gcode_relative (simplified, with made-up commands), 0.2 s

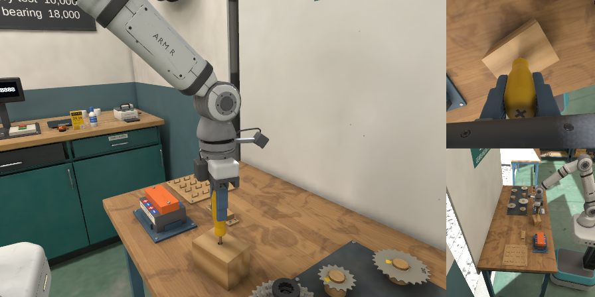R 512 28 151, -2 1 -100, -11 -99 0, 27. Camera 319 -433 446, 39 87 -31, 91 -42 -3

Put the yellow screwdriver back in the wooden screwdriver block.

G91 G1 X0.0 Y0.0 Z0.0 A0.0 B0.0 C0.0 S45.7
